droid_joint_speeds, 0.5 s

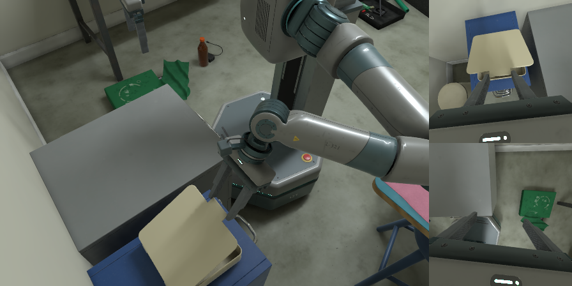R joints 105 46 -95 128 -78 88 -102, 469 -200 190, 0 0 -100, 4 -100 0, 128. L joints 117 92 -113 137 70 -79 58, 464 475 158, 43 9 -90, 19 -98 0, 60. Torso joints 477. Base. Camera 618 797 893, -23 -55 -81, -91 41 -2

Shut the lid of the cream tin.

[0.00, 0.00, 0.00, 0.00, 0.00, 0.00, 0.00, 0.00, -0.26, 0.04, -0.16, 0.06, -0.37, 0.24, 0.14, 0.42, 0.000, 0.000, 0.000, 0.000]
